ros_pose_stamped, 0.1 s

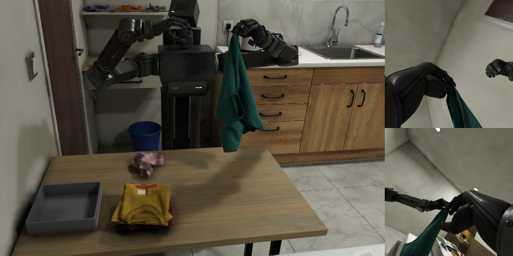R 496 -70 1279, 9 83 -55, 10 54 84, 25, tips 12 20 105, 18 58 105, 3 58 105, -10 59 103, -23 61 92. L 561 94 1298, 41 -89 -21, -14 17 -98, 0, tips 9 -46 100, 20 -45 105, 2 -51 107, -10 -42 102, -23 -44 92. Base. Camera 1717 -257 1489, -89 16 -42, 17 99 2
right_pose: {position: {x: 0.4957, y: -0.0705, z: 1.2794}, orientation: {x: 0.064, y: 0.877, z: 0.477, w: 0.016}}
right_gripper: {position: 0.0253}
right_thumb: {thumb_x: 0.0123, thumb_y: 0.0204, thumb_z: 0.1046}
right_index: {index_x: 0.0179, index_y: 0.0581, index_z: 0.1053}
right_middle: {middle_x: 0.0032, middle_y: 0.0584, middle_z: 0.1053}
right_ring: {ring_x: -0.0103, ring_y: 0.0587, ring_z: 0.1025}
right_little: {little_x: -0.0234, little_y: 0.0605, little_z: 0.0919}
left_pose: {position: {x: 0.5607, y: 0.0943, z: 1.2980}, orientation: {x: -0.187, y: 0.755, z: -0.617, w: 0.118}}
left_gripper: {position: 0.0000}
left_thumb: {thumb_x: 0.0094, thumb_y: -0.0457, thumb_z: 0.0996}
left_index: {index_x: 0.0201, index_y: -0.0454, index_z: 0.1048}
left_middle: {middle_x: 0.0023, middle_y: -0.0511, middle_z: 0.1068}
left_ring: {ring_x: -0.0105, ring_y: -0.0421, ring_z: 0.1024}
left_little: {little_x: -0.0231, little_y: -0.0435, little_z: 0.0917}
base: {forward: 0.0000, left: 0.0000, turn_left: 0.000}

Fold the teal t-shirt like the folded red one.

right_pose: {position: {x: 0.4960, y: -0.0852, z: 1.2714}, orientation: {x: 0.130, y: 0.858, z: 0.497, w: -0.017}}
right_gripper: {position: 0.0286}
right_thumb: {thumb_x: 0.0124, thumb_y: 0.0194, thumb_z: 0.1046}
right_index: {index_x: 0.0179, index_y: 0.0591, index_z: 0.1053}
right_middle: {middle_x: 0.0032, middle_y: 0.0594, middle_z: 0.1053}
right_ring: {ring_x: -0.0103, ring_y: 0.0597, ring_z: 0.1025}
right_little: {little_x: -0.0234, little_y: 0.0615, little_z: 0.0919}
left_pose: {position: {x: 0.5605, y: 0.0966, z: 1.2972}, orientation: {x: -0.230, y: 0.746, z: -0.609, w: 0.140}}
left_gripper: {position: 0.0005}
left_thumb: {thumb_x: 0.0162, thumb_y: -0.0632, thumb_z: 0.0883}
left_index: {index_x: 0.0164, index_y: -0.0307, index_z: 0.0978}
left_middle: {middle_x: 0.0039, middle_y: -0.0389, middle_z: 0.1002}
left_ring: {ring_x: -0.0105, ring_y: -0.0420, ring_z: 0.1024}
base: {forward: 0.0001, left: 0.0000, turn_left: 0.000}
